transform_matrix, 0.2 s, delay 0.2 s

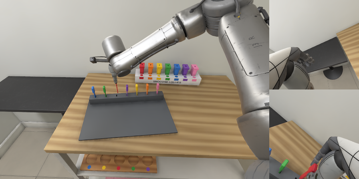R 703 -106 961, 0 0 -100, 97 -23 0, 8, tips 15 31 134, 17 63 135, 7 47 73, -11 44 65. L 560 354 1128, 0 0 -100, -100 0 0, 104, tips 9 10 133, 25 -112 135, 7 -113 135, -11 -113 131. Base. Head -18 39. Camera 136 -25 1349, 73 -24 -63, -31 -95 0
right matrix: 0.232 0.973 -0.003 0.703 0.973 -0.232 0.004 -0.106 0.003 -0.004 -1.000 0.961; gripper: 0.008; thumb: 0.015 0.031 0.134; index: 0.017 0.063 0.135; middle: 0.007 0.047 0.073; ring: -0.011 0.044 0.065
left matrix: 0.000 -1.000 -0.001 0.560 -1.000 0.000 -0.001 0.354 0.001 0.001 -1.000 1.128; gripper: 0.104; thumb: 0.009 0.010 0.133; index: 0.025 -0.112 0.135; middle: 0.007 -0.113 0.135; ring: -0.011 -0.113 0.131
base: 0.000 0.000 0.000
head: -0.319 0.683

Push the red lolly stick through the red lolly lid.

right matrix: 0.277 0.961 -0.002 0.758 0.961 -0.277 0.002 -0.179 0.001 -0.002 -1.000 1.002; gripper: 0.000; thumb: 0.018 0.059 0.124; index: 0.022 0.036 0.123; middle: 0.007 0.048 0.068; ring: -0.011 0.045 0.061
left matrix: 0.000 -1.000 -0.001 0.561 -1.000 0.000 0.001 0.354 -0.001 0.001 -1.000 1.127
head: -0.316 0.684
